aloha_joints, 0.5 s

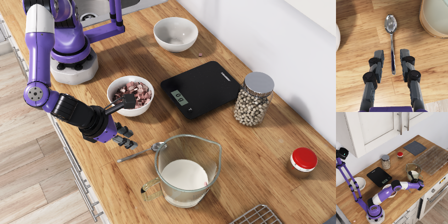R joints 26 45 78 -63 50 128, 385 -4 89, 11 58 -80, 98 -20 -1, 24. Camera 813 -199 770, -51 37 -78, 53 85 5
[0.454, 0.781, 1.354, -1.092, 0.867, 2.228, 0.30]

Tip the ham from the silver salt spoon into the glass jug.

[0.472, 0.739, 1.304, -1.193, 0.908, 2.334, 0.48]
